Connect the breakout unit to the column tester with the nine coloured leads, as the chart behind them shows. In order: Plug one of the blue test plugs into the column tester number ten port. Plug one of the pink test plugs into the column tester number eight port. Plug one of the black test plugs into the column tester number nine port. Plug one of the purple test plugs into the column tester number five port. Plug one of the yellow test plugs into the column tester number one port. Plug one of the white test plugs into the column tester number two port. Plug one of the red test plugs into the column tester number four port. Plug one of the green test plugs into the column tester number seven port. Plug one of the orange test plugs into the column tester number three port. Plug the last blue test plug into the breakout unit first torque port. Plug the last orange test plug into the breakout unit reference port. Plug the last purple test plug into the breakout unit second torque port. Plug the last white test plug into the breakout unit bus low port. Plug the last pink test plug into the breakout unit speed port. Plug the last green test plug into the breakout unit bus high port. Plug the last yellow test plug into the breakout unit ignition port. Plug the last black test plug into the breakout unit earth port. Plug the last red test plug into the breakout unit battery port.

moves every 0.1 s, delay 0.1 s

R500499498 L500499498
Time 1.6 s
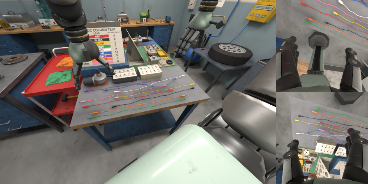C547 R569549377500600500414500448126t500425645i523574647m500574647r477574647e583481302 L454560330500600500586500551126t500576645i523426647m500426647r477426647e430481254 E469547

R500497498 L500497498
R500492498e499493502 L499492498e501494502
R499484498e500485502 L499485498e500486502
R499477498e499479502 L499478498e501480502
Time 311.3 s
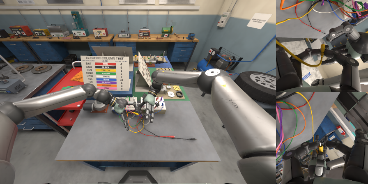C544 R507633334450552431548450428018t500481628i523592638m500517630r477594636e573554321 L496628334582555484548450572006t500514629i523397629m500490631r477399630e381571295 E500544

R552506484509504489500i500507494r500506495 L492500519495489509500e504490507
R552505480510505488500i500504496 L491499522493487510500
R550505479511505487500t500501500i500503497 L489499524493486511500
R550506479511505487500 L488499526493485511500
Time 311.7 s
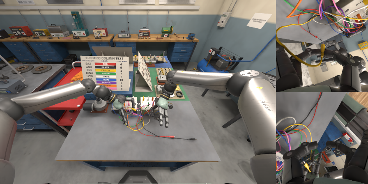C544 R529637328456568442535453419019t500481629i523601630m500517630r477602630e595551314 L491628343576565492541463583006t500514629i523397629m500490631r477399630e381568296 E500544

R549506479510505487500 L487500526493485511500
R549506480510505487500e538489470 L487500526493486511500
R549506480510505487500r500500499e534489469 L488499526493486511500
R550506480510505487500 L489500525493486512500
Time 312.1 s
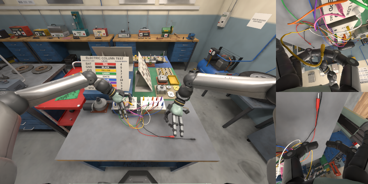C544 R550640320466584457520462410018t500482629i523602629m500517630r477602630e617547300 L485629355565576500526478594006t500514629i523397629m500490631r477399630e385564301 E500544

R549506479510505487500r500501499 L489500525493486512500
R549506479510505487500 L488500526493486511500
R549507480510505487500r500503498 L488500526493486511500
R548509481510504487500r500503497 L488500525494486511500
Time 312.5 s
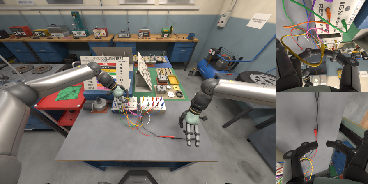C544 R572643312480594473506474404018t500482629i523602629m500517630r477600631e631546284 L479629367552586503508491599006t500514629i523397629m500490631r477399630e393559307 E500544

R546511482510504487500r500502498 L488500526494486511500
R540518486509504489500 L487500526493485512500
R531527492507504491500 L488502526493486511500
R517533501504502494500e499506504 L490509523494488510500
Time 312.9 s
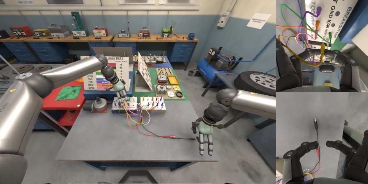C544 R591650306495599487496487401018t500482629i523602629m500517630r477602629e640549268 L474630379536593503487502599006t500514629i523397629m500490631r477399630e405554315 E500544

R506535507 L491517518496490508500e537495512
R500528508e493509517 L493525511498494505500e524499507
R498518504e496516508 L496529504500497502500
R498509499 L498526498500499501500
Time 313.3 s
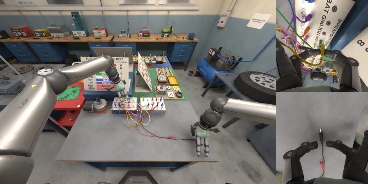C544 R595665308499599489495489401018t500482629i523602629m500517630r477603629e638552271 L470639385526596501475506597006t500514629i523397628m500490631r477399630e418552319 E500544

L499515498
L499510497
hold
R499499500
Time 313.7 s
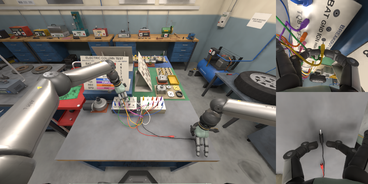C544 R595665309499599489495489401018t500482629i523602629m500517630r477603629e638554271 L471645386526597502474505597006t500514629i523397628m500490631r477399630e420556320 E500544

hold
hold
hold
L498499498
R497498500 L497499498
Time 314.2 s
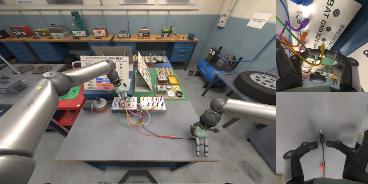C544 R594665309499599489495489401018t500482629i523602629m500517630r477603629e638554271 L471645385526597502474505597006t500514629i523397628m500490631r477398630e420556319 E500544

L497499498
hold
hold
hold
R500499498
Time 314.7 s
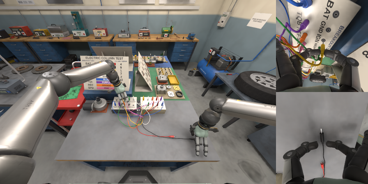C544 R594665309499599489495489401018t500482629i523602629m500517630r477603629e638554271 L470645385526597502474505597006t500514629i523397628m500490631r477398630e419556319 E500544

R502500498 L499500498
R504500497 L499501498
R505500497 L499502498
R505500497 L498502499
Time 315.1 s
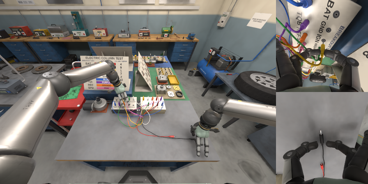C544 R595665308499599489495489401018t500482629i523602629m500517630r477603629e638554270 L470645385526597502474505597006t500514629i523397628m500490631r477398630e419556319 E500544

R504501498500499500500 L498502499
R502503498 L499502498
R500504499 L499502498
R499505499 L499502498
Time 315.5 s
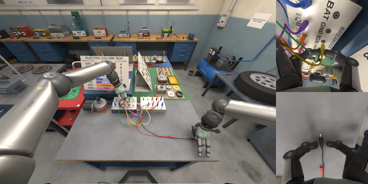C544 R597666308499599489496489401018t500482629i523602629m500517630r477603629e639555269 L470646385526597502474505597006t500514629i523397628m500490631r477398630e419557319 E500544

R499505499
R500504498 L499501498
R500504499 L499502499
R499505499 L499502499
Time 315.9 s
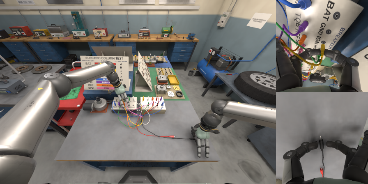C544 R597669308499599489496489401018t500482629i523602629m500517630r477603629e638555270 L470647385526597502474505597006t500514629i523397628m500490631r477398630e419557319 E500544

R499505499 L499502498
R499504499 L499503498
R499502499 L499504498
L499506498
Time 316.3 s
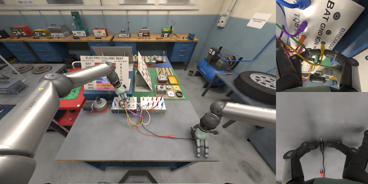C544 R597671308499599489496489401018t500482628i523602629m500517630r477603629e638556271 L470648385526597502474505597006t500514628i523397628m500490631r477398630e420558319 E500544

Rt500499501 L499508498
L499508498
L498509498
Rt500499502 L498510498
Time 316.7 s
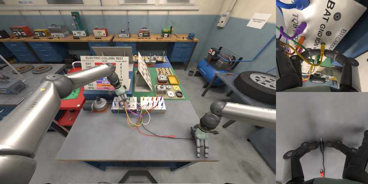C544 R597671308499599490496490401018t500482628i523602629m500517630r477603629e638556271 L470650386526596502474505597006t500513628i523397628m500490631r477398630e420559320 E500544

L499511498
R499499500 L499500499500500500500
L499497499
hold
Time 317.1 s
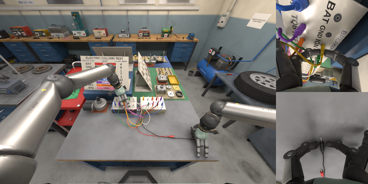C544 R597671308499599489496489401017t500482628i523602629m500517630r477603629e638556271 L470651386526596502474505596006t500513628i523396628m500490631r477398630e421559320 E500544

Rt500498502
hold
Rt500497502
L499498498
L499502498
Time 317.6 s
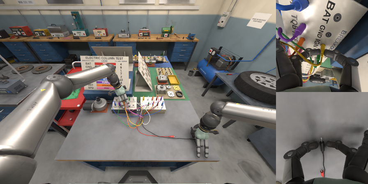C544 R597671308499599489496489401017t500482629i523602629m500517630r477603629e638556271 L470651385526596502474505597006t500513628i523396628m500490631r477398630e420559319 E500544

R499500499 L499507498
L499510498
L499512498
Rt500498501 L499507498499500501500
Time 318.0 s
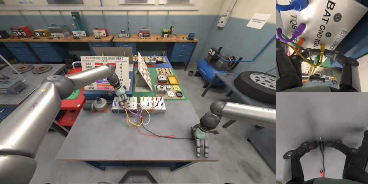C544 R597671309499599490496490401019t500481629i523602629m500517630r477603629e638556272 L470651387527596503474505597006t500513628i523396628m500490631r477398630e420560320 E500544

L499501497
L499500498
L499500498
hold
